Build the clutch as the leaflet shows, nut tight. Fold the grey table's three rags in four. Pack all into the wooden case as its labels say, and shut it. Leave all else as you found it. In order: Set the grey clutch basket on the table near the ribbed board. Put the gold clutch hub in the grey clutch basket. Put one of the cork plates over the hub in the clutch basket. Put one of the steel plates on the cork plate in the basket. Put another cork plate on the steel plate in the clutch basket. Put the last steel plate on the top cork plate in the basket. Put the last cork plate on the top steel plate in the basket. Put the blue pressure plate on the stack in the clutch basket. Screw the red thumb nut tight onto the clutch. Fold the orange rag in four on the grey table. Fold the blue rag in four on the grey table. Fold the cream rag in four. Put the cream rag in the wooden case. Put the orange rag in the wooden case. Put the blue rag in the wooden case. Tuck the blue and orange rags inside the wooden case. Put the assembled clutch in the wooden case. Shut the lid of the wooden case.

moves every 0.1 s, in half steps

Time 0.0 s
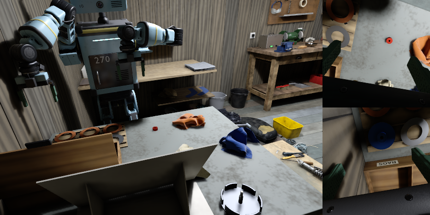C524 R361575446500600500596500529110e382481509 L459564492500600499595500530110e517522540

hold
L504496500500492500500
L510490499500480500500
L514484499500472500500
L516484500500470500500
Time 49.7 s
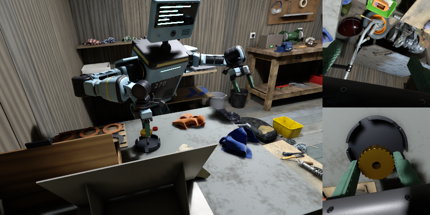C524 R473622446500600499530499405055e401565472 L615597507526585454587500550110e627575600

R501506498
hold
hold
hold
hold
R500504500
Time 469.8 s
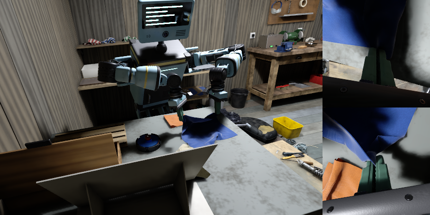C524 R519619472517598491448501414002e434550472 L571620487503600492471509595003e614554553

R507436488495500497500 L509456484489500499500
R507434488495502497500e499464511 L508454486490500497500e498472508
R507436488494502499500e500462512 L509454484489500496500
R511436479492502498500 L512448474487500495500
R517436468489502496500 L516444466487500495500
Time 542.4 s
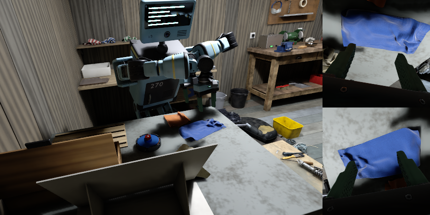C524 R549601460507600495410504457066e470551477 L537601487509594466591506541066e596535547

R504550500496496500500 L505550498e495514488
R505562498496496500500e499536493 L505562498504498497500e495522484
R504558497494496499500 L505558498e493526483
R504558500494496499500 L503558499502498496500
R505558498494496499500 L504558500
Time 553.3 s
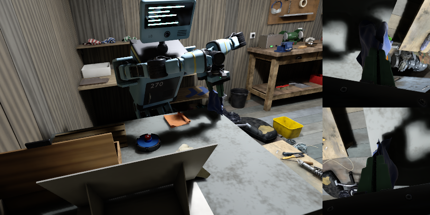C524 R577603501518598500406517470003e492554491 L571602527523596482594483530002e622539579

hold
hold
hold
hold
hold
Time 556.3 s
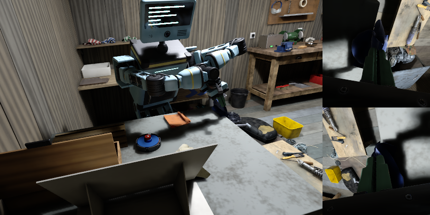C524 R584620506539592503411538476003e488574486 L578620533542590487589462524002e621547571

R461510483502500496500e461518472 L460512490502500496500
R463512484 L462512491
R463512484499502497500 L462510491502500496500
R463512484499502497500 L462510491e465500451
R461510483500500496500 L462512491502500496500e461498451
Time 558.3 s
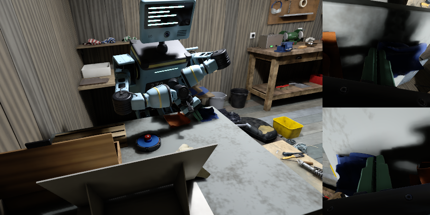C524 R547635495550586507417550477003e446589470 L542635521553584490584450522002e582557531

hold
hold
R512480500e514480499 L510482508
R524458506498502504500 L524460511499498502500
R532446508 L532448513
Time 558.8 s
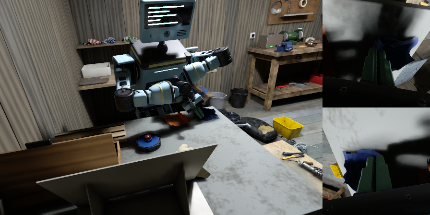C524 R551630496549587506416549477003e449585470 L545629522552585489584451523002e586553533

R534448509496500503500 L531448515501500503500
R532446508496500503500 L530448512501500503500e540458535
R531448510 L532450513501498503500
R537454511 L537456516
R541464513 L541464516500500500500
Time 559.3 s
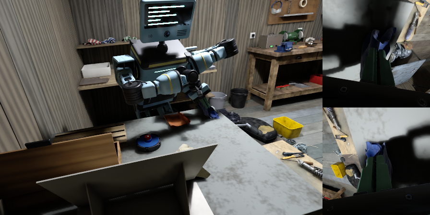C524 R560617499547588505415547477003e460577472 L554616526550586489585453524002e597544543

R544468511 L544468515
R546466512 L544468515
R545468513 L544468515
R545468513 L544470515
R545468513 L544470515
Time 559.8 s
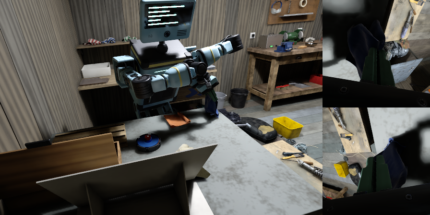C524 R572608503547588505415547477003e472572476 L566608529550586489585453523002e608540556

R545470513 L545470513e534484555
R548480512 L547480514501500498500e531492551
R549494515502500496500 L548494517502500496500e531502547
R551498514501500494500 L550500516503500495500
R550502513501502494500 L550500516501500494500
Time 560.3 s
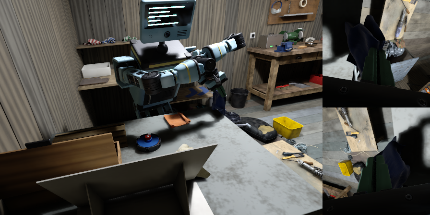C524 R585605507549587506416549477003e484570483 L579604533552585490584451523002e617539569

R549498515500502496500 L550498516
R550500516500500496500 L550500516500500496500
R550500516501500494500 L550500516503500495500
R547502514501500494500 L547502514501498494500
R540512510501500494500 L539512512501498494500e515508531
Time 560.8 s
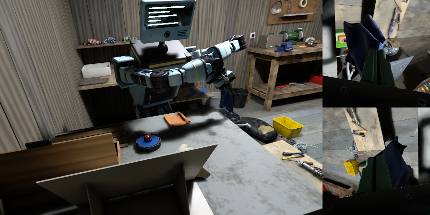C524 R598605511553585507418553478003e494570491 L592605537556582491582447523002e624543582

R534522509502500492500 L533522511502500492500
R527528508502502492500 L527528508502500492500
R526528507501502494500 L525528509501500494500
R518516505500500496500 L515516506502500496500
R506504501 L505506503
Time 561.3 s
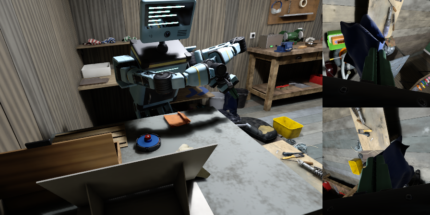C524 R604611513557582508421557478003e498575495 L598611539560580492579443522002e626546585

hold
R498500499
hold
hold
hold
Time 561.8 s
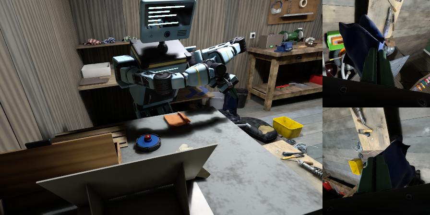C524 R604611513557582508421557478003e498575495 L598611539560580492579443522002e626546585

hold
hold
hold
hold
hold
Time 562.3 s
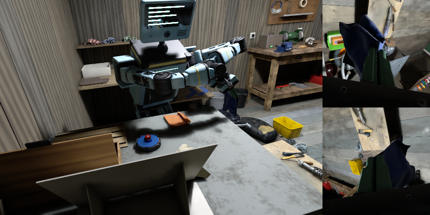C524 R604611513557582508421557478003e498575495 L598611539560580492579443522002e626546585

hold
hold
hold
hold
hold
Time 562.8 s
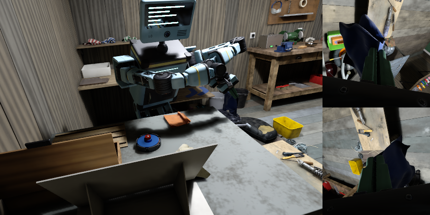C524 R604611513557582508421557478003e498575495 L598611539560580492579443522002e626546585

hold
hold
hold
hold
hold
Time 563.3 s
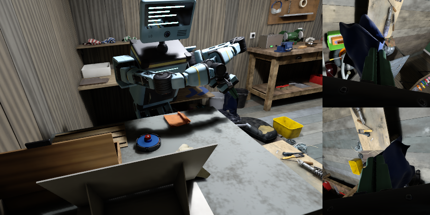C524 R604611513557582508421557478003e498575495 L598611539560580492579443522002e626546585

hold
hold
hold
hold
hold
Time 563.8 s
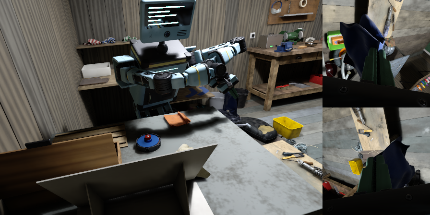C524 R604611513557582508421557478003e498575495 L598611539560580492579443522002e626546585

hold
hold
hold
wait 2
R500516500501500498500 L500514500
R498532499 L498530499499500497500
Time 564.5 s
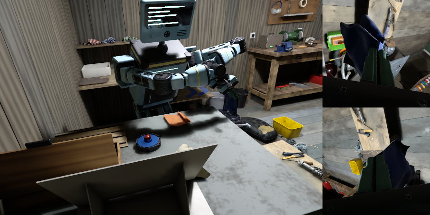C524 R604613513557582508421557478003e497575495 L598613539560580492579443522002e627547585

R498538499501500498500 L498538499
R498538499501500498500 L498538499501502498500
R497536501501500498500 L498536499
R497538501501500498500 L498536499
R497538501501500498500 L498536499
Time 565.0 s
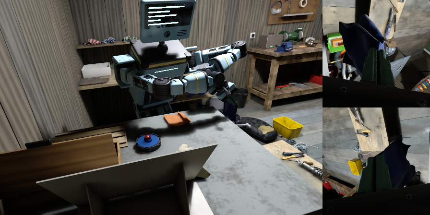C524 R603622513558581508422558479003e496582494 L598622539561579492578441521002e626552580

R497536501 L498536499498500499500
R492530498 L492532498
R486528497 L484526496
R481524494499500502500e486506488 L481524494501500503500e489506471
R479522493e487502486 L481522494
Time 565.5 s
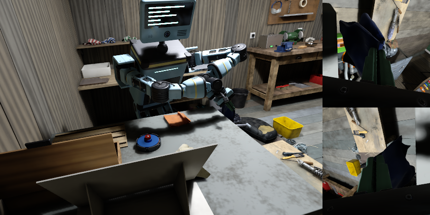C524 R600631512558581508422558479003e493586492 L595630538561579492578442522002e625557574

R475514491501500503500 L474516493498500504500
R471508491500500504500 L468508492498500504500
R467502489499500506500 L466502491500500504500
R466502488 L467502489500500504500
R467504489498500504500 L467504489500500504500
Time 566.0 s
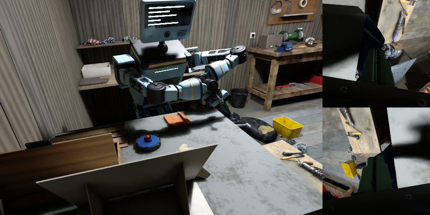C524 R591633509555583508419555478003e487586487 L586632535558581491581445522002e621558566

R467504489498500504500 L467504489498500504500
R466502488500500504500 L465502490498500504500
R463500489 L463500489
R461500488 L461500488
R461500488e481502485 L461500488e467486459
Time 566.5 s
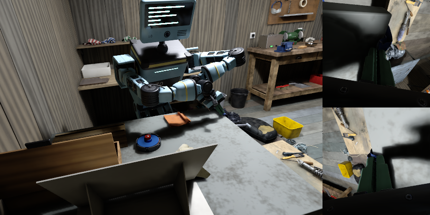C524 R582633506553585507418553478003e480586482 L576633532556582490582447523002e615560557

R461500488499498502500e466498479 L461500488499500502500e461472458
R461500488e466496479 L463498489e465480465
R461502488 L463500489e468498467
R462500486 L461500488
R462500486501500503500 L461500488501500503500
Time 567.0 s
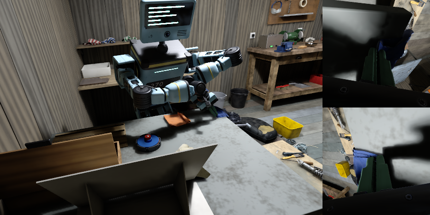C524 R571633503552585507418552477003e470585477 L566633529555583490582448523002e606557547

R461500488 L461500488e465488472
R461500488 L463500489e457476470
R461500488 L461500488e459480471
R462502486499500502500 L461500488
R462498486 L461498488499500502500
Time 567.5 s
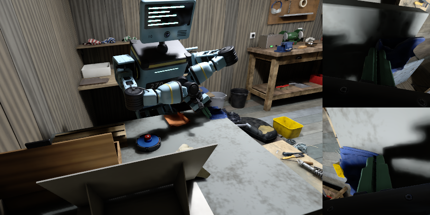C524 R561633500551586507417551477003e461585473 L555633526554583490583449523002e595554539

R461500488 L461500488
R461502488 L461502488
R464504487 L463504489
R466508488 L465508490
R466510488e469494494 L465510490
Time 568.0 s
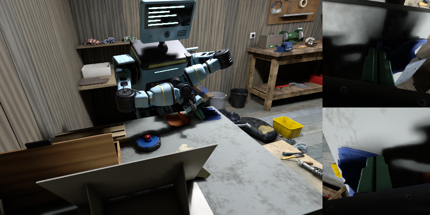C524 R552634497551586507417551477003e450586470 L546634523554584490583449523002e587556533

R467510489e469494494 L466508491
R479504493e480500498 L479504493
hold
hold
L502502501
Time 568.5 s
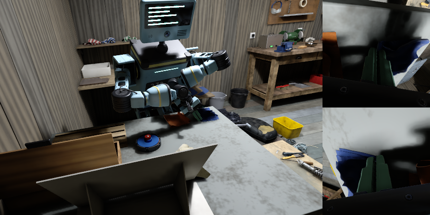C524 R547635496551586507417551477003e446586470 L542635521554584490583449523002e582558531

hold
hold
R501500498499500502519 L500500500500500500520
hold
hold
hold
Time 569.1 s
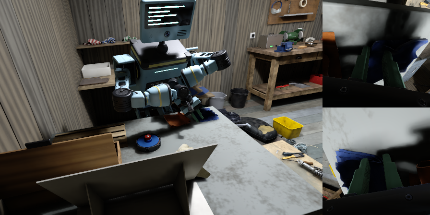C524 R547635495550586507417550477022e446585470 L542634521554584490583449523022e582558531

hold
hold
R491488500e502500501 L490490501e489478499
R485474499e484488496 L483478502e476458498
R480468498501502498500e480480496 L478472502e478462502
R482470499 L480472503e482476499
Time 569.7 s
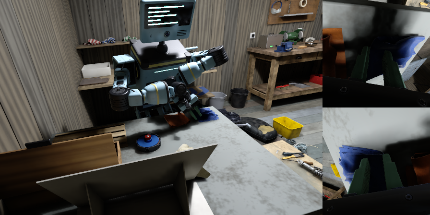C524 R544630495551586507417551477022e443583469 L538630522554584490583450523022e579552531

R482472499 L480472503
R483472498 L482474504
R489482499 L487484502
R496496500500498500500 L496494500
hold
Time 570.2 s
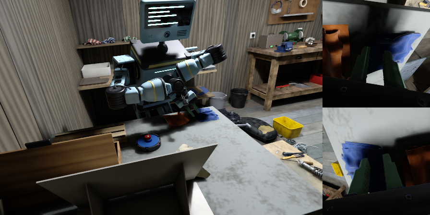C524 R541626495551586507417551477022e440581468 L535625522554584490583450523022e576549531

hold
R491486484497512505511 L506490497498500508511
R483470468494522511500 L514478492496500516500
R480462462493526512500 L517472489495500518500
R480464462493526512500 L517472489494500515500
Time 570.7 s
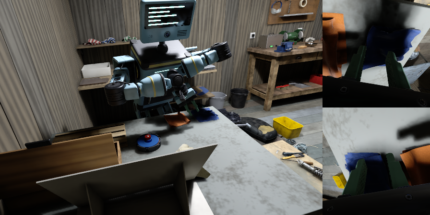C524 R538621490546589498412545486033e440576468 L538622521546588488587458524033e584547535

R478464461493526512500 L515472490496500516500
R477464462493526512500 L515472490496500516500
R477464462493526512500e500460500 L515474490495500518500
R477464462492526511500e504456502 L516474488495500518500
R477464462492526514500 L516472488496500516500
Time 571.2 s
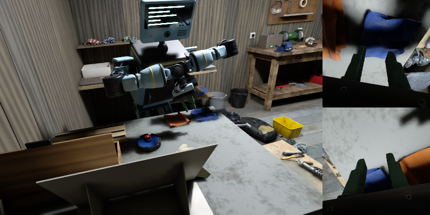C524 R531610478532593481406534508033e440566468 L542613518530594483593475526033e597544543

R477468462493524512500 L515472490496500516511
R479484459493524501500 L512476486498504512500
R477502455494526490500 L509482484500508509500
R473514453495524484500 L507486483502508505500
R474514452493524483500 L507486483502508505500
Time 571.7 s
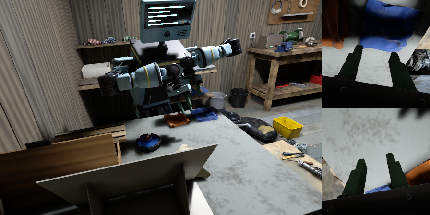C524 R526608468530591470411538526033e434564468 L545608514521596481596483522044e605544550

R477514455495524484500 L507486483502508505500
R477514455495524484500 L509484484501510507500
R473512453493524483500 L508484481501510507500
R474512452493526485500 L508484481502508505500e511496513
R476512453494526485500e466512504 L507486483502508505500
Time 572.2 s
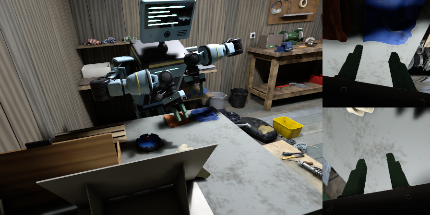C524 R519611456535584458426552542033e424569469 L547604510514597481598488513044e608545553

R475514454495524484500e465512506 L509484484502510505500
R473514453495524484500 L509484484501510507500
R473512453495524484500 L507486483501508507500
R473512453493524483500 L507486483502508505500
R475512454493524485500 L507484483502508505500
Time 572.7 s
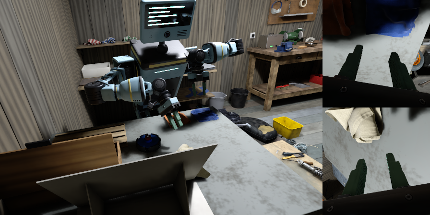C524 R511615442536575444448566555033e415574471 L549599505506598481600494504044e611546556

R473512453494526485500 L509484484502510505500
R473512453495526484500 L509486484501510507500
R473514453493524483500e477514508 L507486483501508507500
R474512456494522485500 L507486483502508505500
R483506473496514491500 L505490491
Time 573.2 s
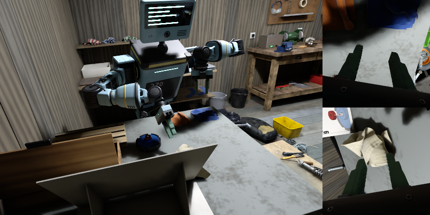C524 R504618430532567433470574560033e410578472 L551596501499598482600500496044e612547557

hold
L500498500500500500500
R499500502500500500500 L500500500
R500502500
R502504496500498500500
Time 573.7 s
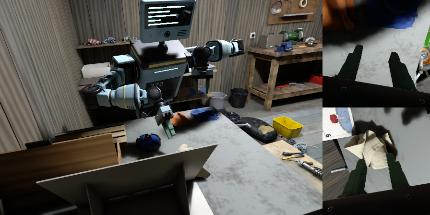C524 R504619430532567433471575560033e409579473 L551595501499598482600500495044e612547557

R503506495502494501500
R501508494502494501500
R500508491500494500500
R502510492500494500500
R501508494502494501500
